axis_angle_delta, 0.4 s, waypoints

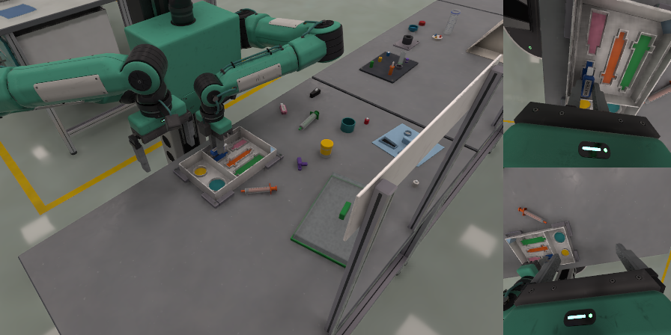R 459 -351 237, 0 0 -100, 0 -100 0, 110. L 353 -144 52, 0 0 -100, 100 2 0, 21. Base. Camera 1002 -592 749, -52 47 -71, 69 72 -3

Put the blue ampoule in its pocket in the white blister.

right position: 0.0 0.0 0.0; rotation: -0.74 0.67 -0.03 0.1
left position: 0.0 -0.1 -2.6; gripper: 1.8
base: 0.0 0.0 0.0
